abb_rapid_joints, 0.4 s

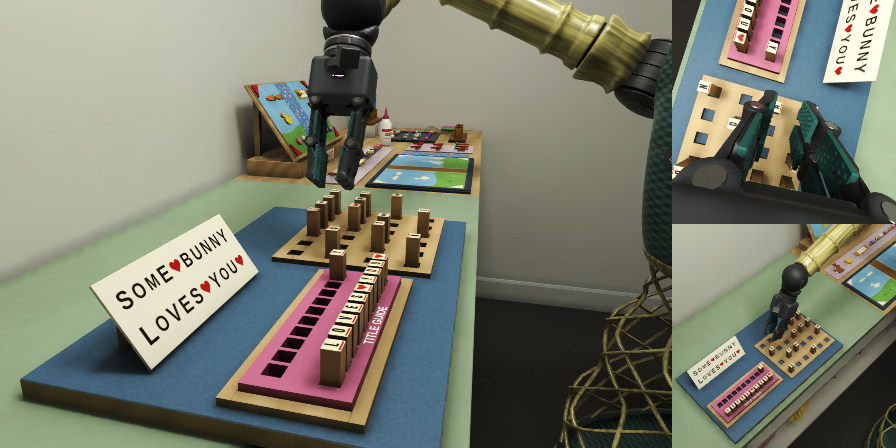R joints 120 28 62 102 -66 -48 -1, 764 58 904, 19 39 -90, 91 -42 0, 26. Torso joints 462. Camera 866 703 1036, -16 -94 -30, -99 16 1
MoveAbsJ [120.1,28.0,62.4,102.3,-65.9,-47.9,-0.6], vmax, fine, tool0;
g_MoveTo 26.2;
Set_torso [462.1];

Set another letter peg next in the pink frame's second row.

MoveAbsJ [120.4,38.8,59.9,107.6,-67.3,-49.1,-6.6], vmax, fine, tool0;
